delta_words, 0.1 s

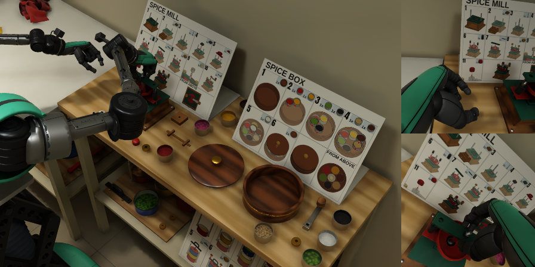R -199 1071 1289, -1 100 3, 66 -1 75, 20, tips 16 29 124, 23 64 125, 7 64 125, -10 42 56, -22 41 51. L -374 1104 1387, 60 73 -31, -48 2 -88, 15, tips 15 -26 124, 15 -69 125, 7 -43 74, -10 -41 66, -21 -39 59. Base. Camera 1231, 0 72 69, 100 0 0

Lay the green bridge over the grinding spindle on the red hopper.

R down 6 near 1 close 15t501511497i499495499m500494498r500500500l501500501 L right 0 close 1t500500500i500500500m500500500r500500500l500500500 B500500500
